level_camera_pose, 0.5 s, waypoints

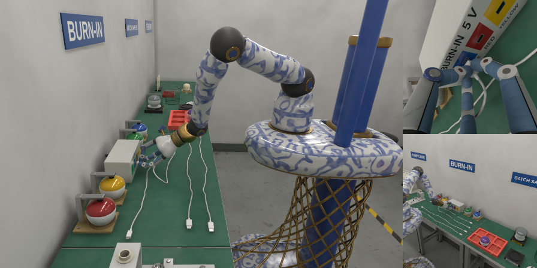R -205 485 916, -82 57 -4, 57 82 4, 4, tips 0 -3 141, 14 2 145, -13 1 146. Base. Camera 535, 1 37 93, 100 -4 0
R449621479418557496557582504004t500500500i500500500m500500500 B500500500

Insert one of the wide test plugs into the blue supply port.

R447621479417556497556583503000t500503498i480494489m521494488
